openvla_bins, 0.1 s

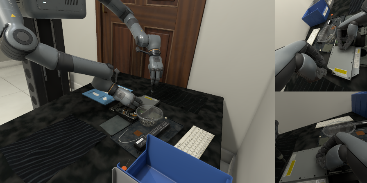R 6 57 861, 59 41 70, 58 39 -72, 0, tips 17 42 123, 24 54 125, 6 44 71, -13 41 63. L 85 -56 904, -2 90 44, -18 -43 88, 8, tips 17 -34 123, 25 -58 124, 6 -59 124, -14 -43 56. Base. Camera 960, 7 -90 -44

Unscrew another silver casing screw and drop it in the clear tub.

128 128 128 128 128 128 0 128 128 128 128 128 128 128 128 128 128 128 128 128 128 129 130 96 112 0 128 128 128 128 128 128 128 128 128 128 128 128 128 128 128
